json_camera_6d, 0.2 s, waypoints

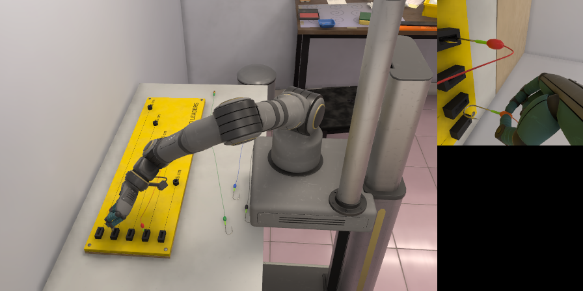R -288 193 1125, -73 54 42, -3 58 -81, 0, tips 15 29 91, 15 46 92, 6 37 53. Base. Camera 935, -4 -78 -63
{"arm": {"position": [-0.288, 0.193, 1.125], "rotation": [0.686, 0.603, 0.406, -0.034, 0.584, -0.811], "gripper": 0.000, "thumb": [0.015, 0.029, 0.091], "index": [0.015, 0.046, 0.092], "middle": [0.006, 0.037, 0.053]}, "base": [0.000, 0.000, 0.000]}

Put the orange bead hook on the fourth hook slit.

{"arm": {"position": [-0.288, 0.199, 1.129], "rotation": [0.687, 0.601, 0.408, -0.029, 0.583, -0.812], "gripper": 0.000, "thumb": [0.015, 0.035, 0.088], "index": [0.016, 0.041, 0.090], "middle": [0.006, 0.037, 0.054]}, "base": [0.000, 0.000, 0.000]}
